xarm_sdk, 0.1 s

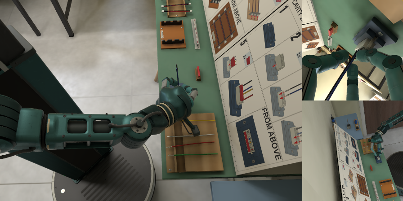R 158 359 837, -41 69 -60, -72 -65 -25, 16, tips 0 -16 153, 14 8 152, -15 8 153. Base. Camera 362 77 1409, -36 30 -88, 71 70 -5
arm.set_servo_cartesian([157.7, 359.0, 836.8, -157.7, 49.8, -30.6])
arm.set_gripper_position(92)
arm.move_thumb(0.0, -16.2, 153.0)
arm.move_index(13.8, 7.9, 152.3)
arm.move_middle(-14.6, 8.4, 152.9)
base.move(0.0, 0.0, 0.0)

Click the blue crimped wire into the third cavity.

arm.set_servo_cartesian([155.8, 360.7, 838.0, -166.2, 53.7, -38.9])
arm.set_gripper_position(105)
arm.move_thumb(0.0, -16.3, 153.0)
arm.move_index(16.3, 9.1, 153.6)
arm.move_middle(-14.7, 8.6, 152.9)
